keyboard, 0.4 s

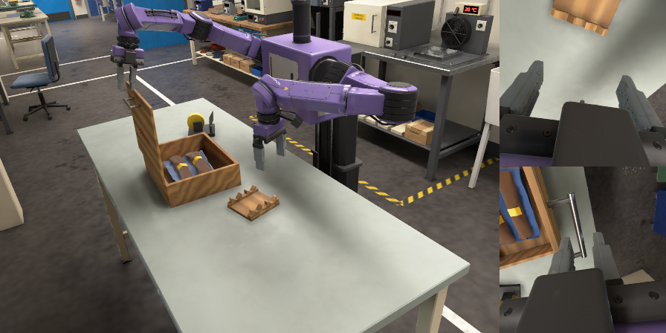R -431 370 1262, -22 96 -18, -85 -28 -44, 27. L 22 564 1059, 0 100 0, 63 0 78, 94. Base. Camera 1644, -4 48 87, 100 8 0

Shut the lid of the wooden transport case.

R> a1 f4 l1
